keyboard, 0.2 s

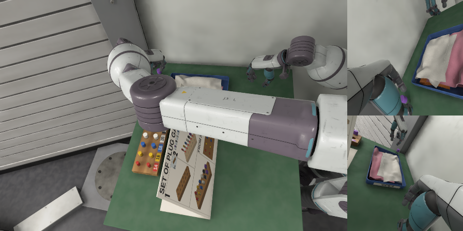R 268 857 688, 1 100 1, -74 0 67, 36, tips 21 29 154, 30 86 154, 6 86 154. L -204 846 798, -9 99 13, -79 1 -61, 20, tips 21 -30 153, 23 -86 155, 9 -54 93. Base. Camera 945, -12 84 53, 99 14 0

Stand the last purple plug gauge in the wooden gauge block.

L> a1 f9 w31 x1
